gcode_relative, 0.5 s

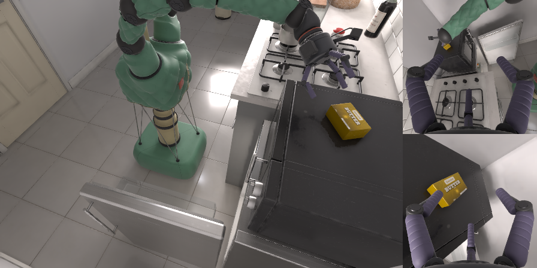R 791 -363 1221, 59 -70 -41, 21 -35 91, 102. L 469 71 1374, 21 -89 -41, -97 -23 0, 102. Camera 612 -913 1613, -22 58 -79, 94 34 -1

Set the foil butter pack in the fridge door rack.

T1 G91 G1 X26.3 Y17.1 Z-1.7 A-1.7 B1.8 C-2.5 S102.0
T2 G91 G1 X0.2 Y0.3 Z-0.1
